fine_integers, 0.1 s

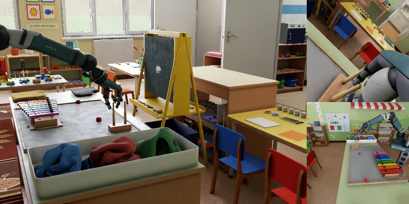R 576 466 136, 0 0 -100, 74 67 0, 10, tips 15 29 124, 15 64 126, 6 43 74. Base. Camera 1122 -930 534, -24 94 -25, 97 25 0
57612,46601,13588,-12785,-28695,49,964,1489,2892,12414,1520,6367,12588,646,4344,7425,0,0,0

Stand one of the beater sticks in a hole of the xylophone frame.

57616,46597,13628,-12745,-28685,26,759,1490,3146,12414,1564,6042,12542,619,4332,7355,-13,-4,2
